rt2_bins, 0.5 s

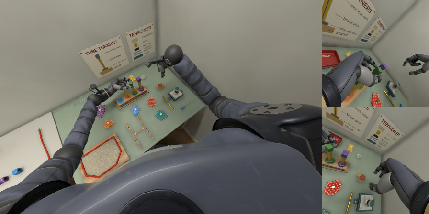R 540 -175 1013, 0 0 -100, 100 0 0, 20, tips 15 23 124, 15 71 126, 6 43 74, -10 40 66, -22 39 59. L 579 22 946, -22 -96 -15, -97 22 1, 16, tips 15 -25 124, 15 -70 126, 7 -43 72, -10 -41 63, -22 -40 56. Base. Camera 108 -21 1499, 41 -14 -90, -33 -94 0

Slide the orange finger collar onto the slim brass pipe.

0 128 128 128 128 128 128 202 128 128 128 128 128 128 128 128 128 128 128 128 128 128 128 114 171 129 147 129 138 191 128 132 128 128 124 128 128 127 128 128 129 129 128 128 131 128 128 128
